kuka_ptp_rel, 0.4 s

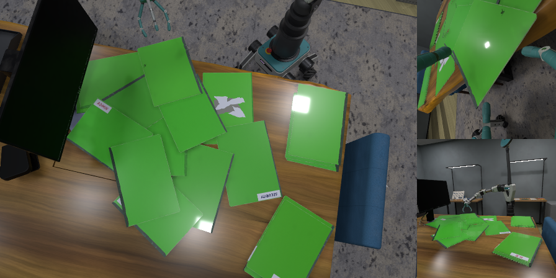R joints 77 65 -103 58 -8 66 -114, 667 -369 61, 34 82 -45, -17 -42 -89, 126, tips 0 -69 200, 60 34 199, -60 35 200. Torso joints 261. Base. Camera 1064 475 1418, -17 -18 -97, -76 65 1

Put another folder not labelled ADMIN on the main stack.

PTP_REL {A1 -2.95, A2 -1.31, A3 0.92, A4 -2.24, A5 3.17, A6 1.34, A7 -3.13}
GRIP(119.9)
SET_thumb({thumb_x 0.0, thumb_y 5.2, thumb_z 0.0})
SET_index({index_x -4.9, index_y -3.5, index_z 0.2})
SET_middle({middle_x 3.8, middle_y -1.8, middle_z 0.0})
SET_base({forward 0.0, left -0.4, turn_left 0.00})
